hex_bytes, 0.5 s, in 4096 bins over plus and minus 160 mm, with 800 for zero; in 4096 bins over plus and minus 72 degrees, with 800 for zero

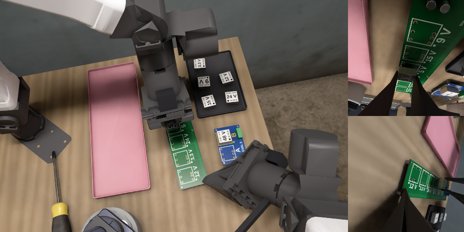R 16 543 112, -61 62 49, -53 -78 34, 0. L -54 527 230, 9 87 -49, 97 2 23, 24. Camera 562, -8 91 41, 100 9 0

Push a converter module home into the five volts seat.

800800800800800800FFF7EB82C8117DF7F4814D0E
